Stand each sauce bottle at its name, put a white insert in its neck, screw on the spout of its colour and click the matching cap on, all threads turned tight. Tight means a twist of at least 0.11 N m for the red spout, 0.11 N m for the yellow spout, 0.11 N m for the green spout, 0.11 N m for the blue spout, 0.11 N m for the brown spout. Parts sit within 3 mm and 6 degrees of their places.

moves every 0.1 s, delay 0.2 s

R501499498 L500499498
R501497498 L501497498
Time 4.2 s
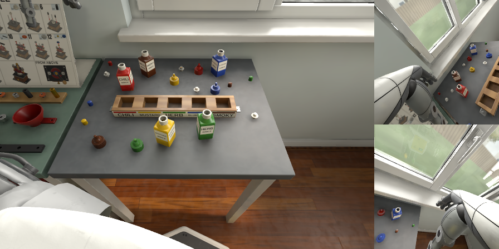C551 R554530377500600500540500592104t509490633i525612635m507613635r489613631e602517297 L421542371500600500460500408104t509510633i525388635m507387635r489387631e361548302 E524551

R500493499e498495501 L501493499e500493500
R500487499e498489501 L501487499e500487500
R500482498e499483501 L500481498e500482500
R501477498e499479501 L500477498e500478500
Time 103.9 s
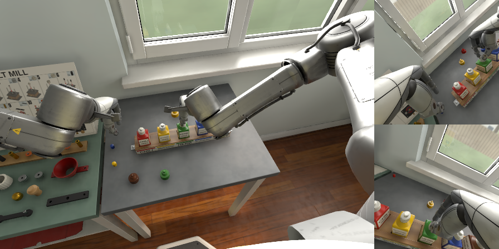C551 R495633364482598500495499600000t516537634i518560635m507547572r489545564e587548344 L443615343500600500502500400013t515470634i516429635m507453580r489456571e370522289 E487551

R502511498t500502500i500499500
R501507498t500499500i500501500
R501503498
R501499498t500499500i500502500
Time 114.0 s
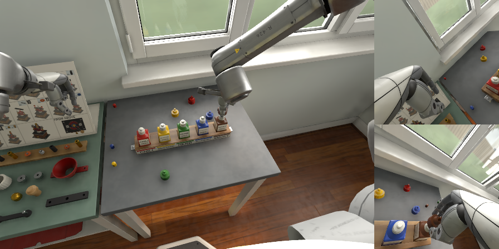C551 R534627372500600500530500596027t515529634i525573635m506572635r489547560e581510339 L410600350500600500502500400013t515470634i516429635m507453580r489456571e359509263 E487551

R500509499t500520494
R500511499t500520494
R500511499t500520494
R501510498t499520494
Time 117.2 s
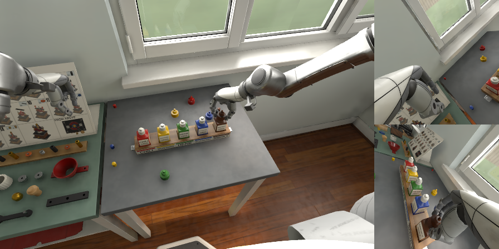C551 R533635372499600499428500570027t515528634i526571635m507571635r489547560e605520331 L410600350500600500502500400013t515470634i516429635m507453580r489456571e359509264 E487551

R502502499501557499500t499521494e490521513
R502502498500559498500t499521494e494540514
R502502498500560498500t499521494e487545517
R501502497500561499500t498521494
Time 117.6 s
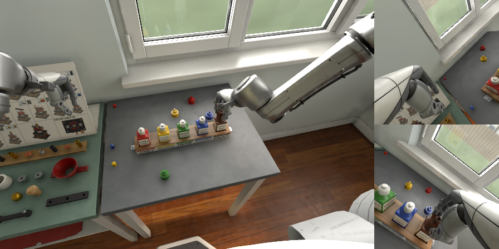C551 R534635373498600500497500600027t515528634i525572635m507571635r489547560e601525335 L410600350500600500502500400013t515470634i516429635m507453580r489456571e359509264 E487551

R500502497500560499500t498521494
R499502497500543498500t498521494
R499501498500521498500t498521494i499492498
Rt498521494
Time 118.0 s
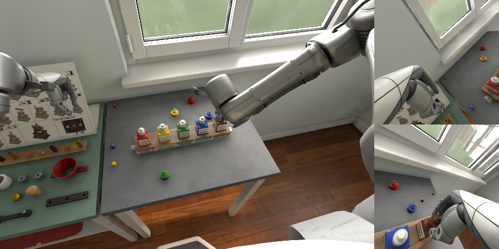C551 R534635372499600500567501574027t515528634i525572635m507571635r489547560e591535341 L410600350500600500502500400013t515470634i516429635m507453580r489456571e359509263 E487551

Rt498520494
Rt498518495i499492498m499492497
Rt499508498i500496499m500496499
Rt500499500i499500500m501500500
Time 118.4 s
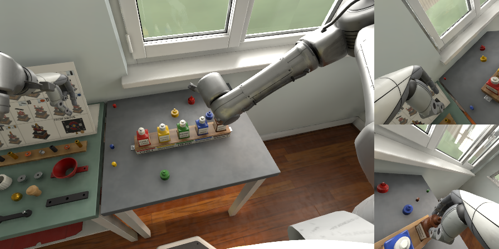C551 R534635372500600500571500571028t515528634i526573635m507572635r489547560e589536342 L410600350500600500502500400013t515470634i516429635m507453580r489456571e359509263 E487551

Ri500501500m501500500
Rt500499500m500501500
Ri500501500
Rt500498500i500502500m500502500
Rt499494500i500506500m500506500r500499502
Rm500507500r500498505
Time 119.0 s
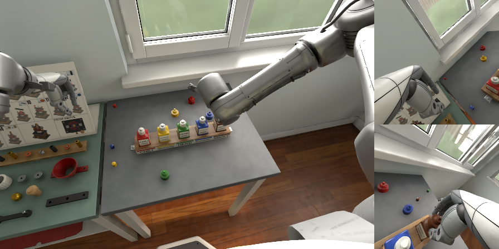C551 R534635372500600500571500571031t515527634i526574635m507574635r489547560e589536342 L410600350500600500502500400013t515470634i516429635m507453580r489456571e359509263 E487551

Rt499497500i500503500r500497507
R501499499500499500500m500501500r500498507
R501499500500484500500r500499505e509496496
R501498501500462500500r500500503
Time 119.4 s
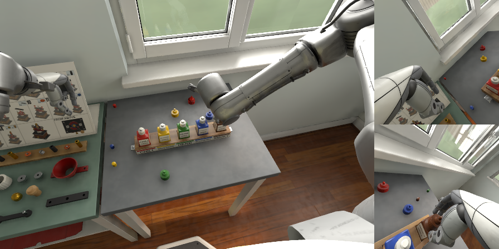C551 R534635372500600500571500571043t514521634i526580635m507581635r489544566e589536342 L410600350500600500502500400013t515470634i516429635m507453580r489456571e359509263 E487551

R502498500500447500500r500500502e538490481
R502499499501442501500
R501499498500441501500
R502500499500441501500e543502471
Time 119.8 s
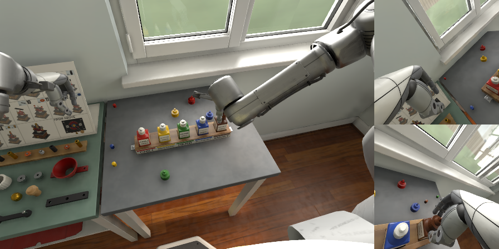C551 R534635372501600499524500597042t514522634i526579635m507580635r489544571e602532335 L410600350500600500502500400013t515470634i516429635m507453580r489456571e359509263 E487551

R501499499500441501500
R501499499500441501500
R500498499500442502500
R500498500500442502500
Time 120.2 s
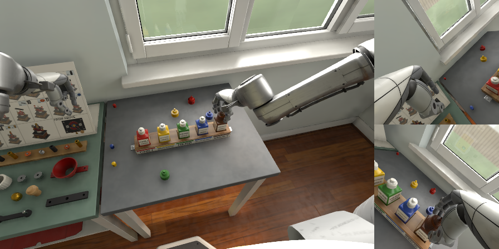C551 R533635372501600500445501584042t514522634i526579635m507580635r489544571e614530326 L410600350500600500502500400013t515470634i516429635m507453580r489456571e359509263 E487551

R500498499500441501500e476489516
R500497500500441501500e473502520
R501499499499441500500e474517521
R502500499499442499500e470523523
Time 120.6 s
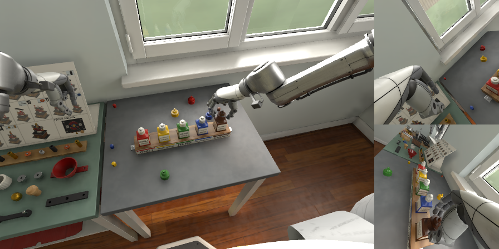C551 R533635372500600502401500517042t514522634i526579635m507580635r489544571e608527331 L410600350500600500502500400013t515470634i516429635m507453580r489456571e359509263 E487551

R502500498499442499500e465525524
R501499498499442499500
R500499499499442499500
R499498499499442499500
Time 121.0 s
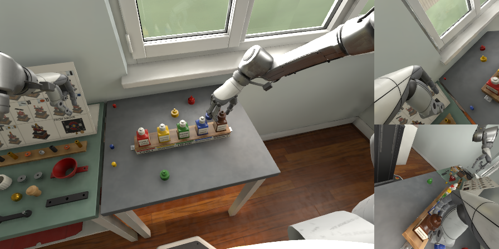C551 R534635372499600501420500439042t514522634i526579635m507580635r489544571e596535339 L410600350500600500502500400013t515470634i516429635m507453580r489456571e359509263 E487551

R499498499500441499500
R500499499500441499500
R500499499500441498500
R500499498500442498500e463497507
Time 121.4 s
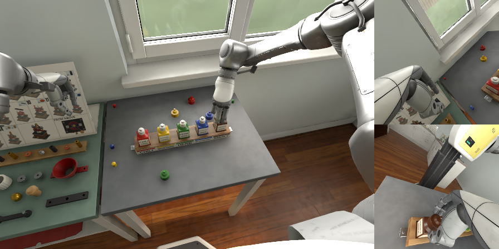C551 R534635372498600501490501401042t514522634i526579635m507580635r489544571e578537345 L410600350500600500502500400013t515470634i516429635m507453580r489456571e359509263 E487551

R500498499500441499500
R500498499500441499500
R500498499501441499500
R500499499501441499500
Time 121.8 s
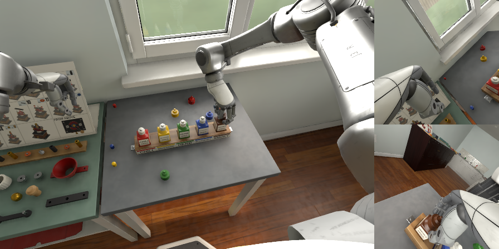C551 R534635372499600500566501424042t514522634i526579635m507580635r489544571e567532347 L410600350500600500502500400013t515470634i516429635m507453580r489456571e359508263 E487551

R501499499501442499500
R501498499500442499500
R501498499500441499500e504483496
R501499499501441499500
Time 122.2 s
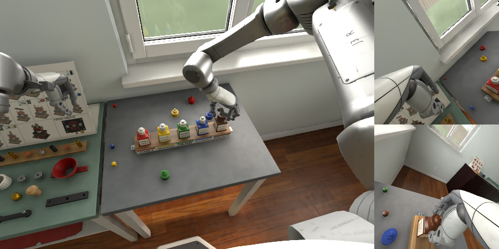C551 R534635372499600500600501496042t514522634i526579635m507580635r489544571e563523346 L410600350500600500502500400013t515470634i516429635m507453580r489456571e359509263 E487551

R501499499501442500500
R501499499500443500500e532490492
R500498499500458500500t501504500i500496500m499496500
R501499499501480500500t501505500i500495500
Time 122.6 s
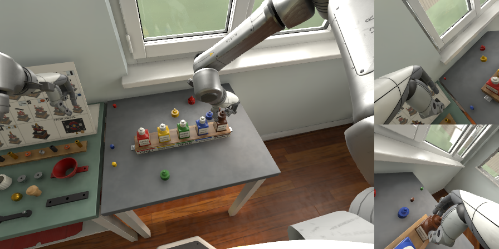C551 R534635372500600500571500571042t514522634i526579635m507580635r489544571e570517344 L410600350500600500502500400013t515470634i516429635m507453580r489456571e359509263 E487551

Ri500495500m500495500
R500500499t501504500i500495500m500496500
Rt500499500i500495500m500496500
Ri500495500m500496500
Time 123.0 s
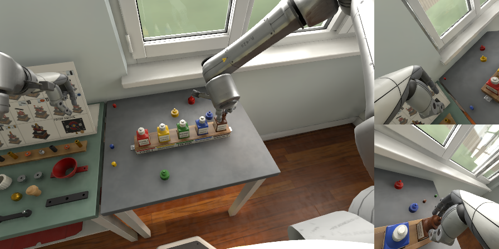C551 R534635372500600500548500588033t514525634i526574635m507575635r489544571e574516343 L410600350500600500502500400013t515470634i516429635m507453580r489456571e359509263 E487551

Ri500495500m500501500
Rt501507499i500498499m500498499
Rt501516497i499496498m500495498r500500497
Rt501516497i499495498m500494498
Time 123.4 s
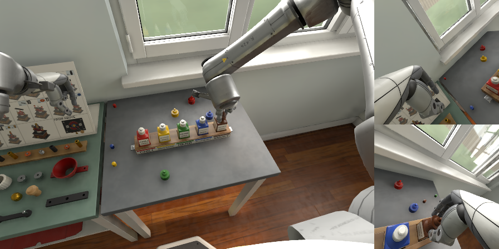C551 R534635372500600500549500587031t514524634i526569636m507573635r489544571e574516343 L410600350500600500502500400013t515470634i516429635m507453580r489456571e359509263 E487551

Rt501513497r500500497
Rt501513497i499493498m500493498r500500497
Rt501513497r500500497
Rt501513497r500500497
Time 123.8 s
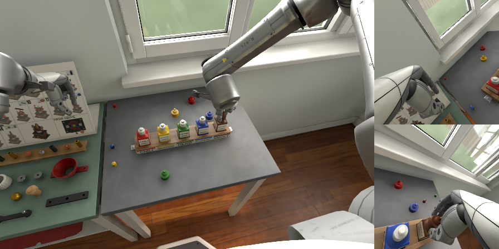C551 R534635372500600500549500587028t515528634i526570635m507572635r489544568e574516343 L410600350500600500502500400013t515470634i516429635m507453580r489456571e359509263 E487551

Rt501513497r500501497
R501500499500517500500t501513497r500501497
R501501499500540501500t500513497r500501497
R500502499500556501500t501514497
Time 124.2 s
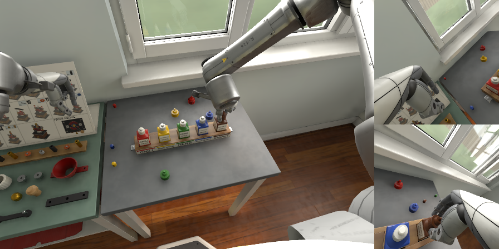C551 R534635372500600500550500587028t515527634i526570635m507572635r489544564e573517343 L410600350500600500502500400013t515470634i516429635m507453580r489456571e359509263 E487551

R500502499499560500500t501516496i499492498m499492497r500501498
R500501499499561500500t501518495i498491498m499491497
R500501499500561500500t501520494i498490497r500502499
R499501499500561500500t501519494
